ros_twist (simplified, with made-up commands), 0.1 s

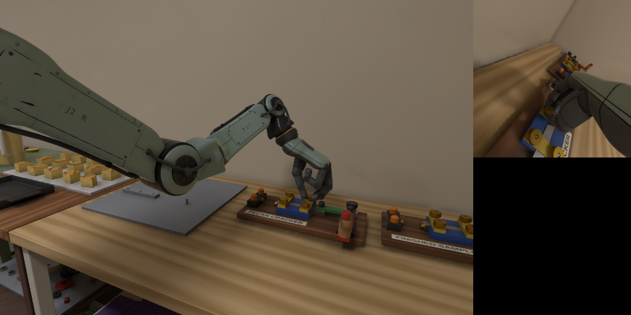R 750 -286 69, 0 0 -100, 11 -99 0, 10, tips 12 41 147, 32 72 150, 7 69 149, -13 52 68. Base. Camera -17 -432 362, 87 43 -24, 44 -90 0

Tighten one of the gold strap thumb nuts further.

twist: {linear: {x: 0.000, y: 0.000, z: 0.000}, angular: {x: 0.00, y: 0.00, z: 0.00}}
gripper: {position: 0.000}
thumb: {thumb_x: -0.101, thumb_y: -0.156, thumb_z: 0.040}
index: {index_x: 0.020, index_y: 0.091, index_z: 0.026}
middle: {middle_x: 0.000, middle_y: 0.066, middle_z: 0.025}
ring: {ring_x: 0.000, ring_y: 0.000, ring_z: 0.000}
cmd_vel: {linear: {x: 0.000, y: 0.000}, angular: {z: 0.00}}
